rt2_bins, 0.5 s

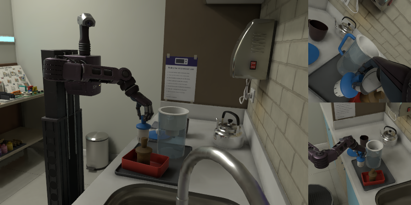R 495 -284 1049, 0 0 -100, 100 1 0, 17, tips 13 24 105, 18 53 106, 3 55 106, -11 47 102, -23 49 92. Camera 773 -1251 1360, -23 94 -23, 97 25 4

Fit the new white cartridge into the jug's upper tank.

0 132 129 226 128 128 128 255 128 130 127 128 127 128 128 124 126 128 127 128 128 127 128
